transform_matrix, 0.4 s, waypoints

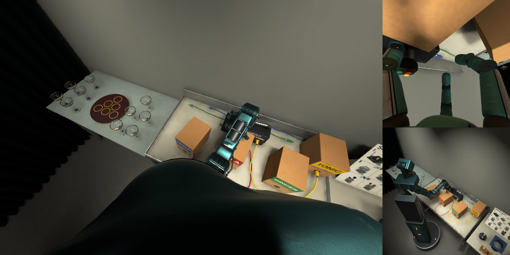R 473 -333 1046, 52 21 -83, 34 84 43, 78, tips 0 -88 152, 24 14 153, -23 13 153. Base. Camera 97 -15 1706, 50 -10 -86, -20 -98 0
matrix: -0.784 0.341 0.519 0.473 0.504 0.837 0.212 -0.333 -0.362 0.428 -0.828 1.046; gripper: 0.078; thumb: 0.000 -0.088 0.152; index: 0.024 0.014 0.153; middle: -0.023 0.013 0.153
base: 0.000 0.000 0.000

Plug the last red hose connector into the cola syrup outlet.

matrix: -0.780 0.344 0.522 0.474 0.506 0.838 0.204 -0.335 -0.367 0.424 -0.828 1.033; thumb: 0.000 -0.087 0.152; index: 0.023 0.014 0.153; middle: -0.023 0.014 0.153
